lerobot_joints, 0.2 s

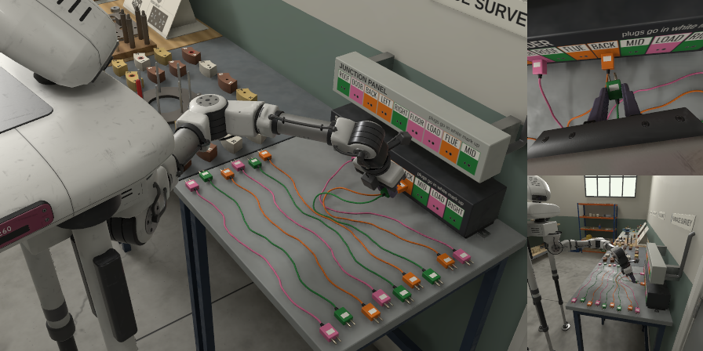R joints -32 89 87 100 -62 -82 -69, 843 -160 72, 50 0 -86, 0 -100 0, 24. Torso joints 620. Base. Camera -122 -757 941, 54 58 -60, 73 -68 0
{"j1.pos": -31.8, "j2.pos": 89.1, "j3.pos": 87.0, "j4.pos": 100.0, "j5.pos": -61.5, "j6.pos": -82.0, "j7.pos": -69.3, "grip.pos": 22, "t1.pos": 619.8, "forward.pos": 0.0, "left.pos": 0.0, "turn_left.pos": 0.0}

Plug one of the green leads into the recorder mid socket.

{"j1.pos": -28.3, "j2.pos": 86.8, "j3.pos": 87.9, "j4.pos": 95.7, "j5.pos": -60.7, "j6.pos": -77.3, "j7.pos": -61.7, "grip.pos": 0, "t1.pos": 620.1, "forward.pos": -0.1, "left.pos": 0.0, "turn_left.pos": 0.0}
